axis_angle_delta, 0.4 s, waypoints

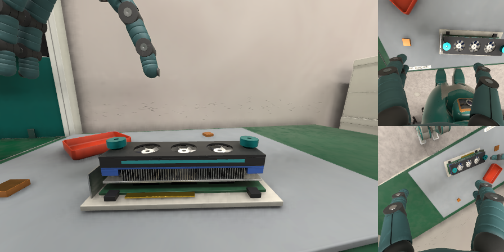R 335 -219 285, 7 27 -96, 25 93 28, 126, tips 0 -75 146, 12 74 147, -12 74 147. L 354 113 179, 0 0 -100, 0 -100 0, 126, tips 0 75 145, 12 -74 147, -12 -74 147. Base. Camera 189 -2 141, 98 -2 -20, -2 -100 0

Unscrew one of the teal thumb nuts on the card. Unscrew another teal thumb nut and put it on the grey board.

right position: 1.2 0.5 -1.2; rotation: 0.90 0.11 -0.42 13.5
left position: 0.0 0.0 -0.1; rotation: 0.66 0.74 -0.16 0.1
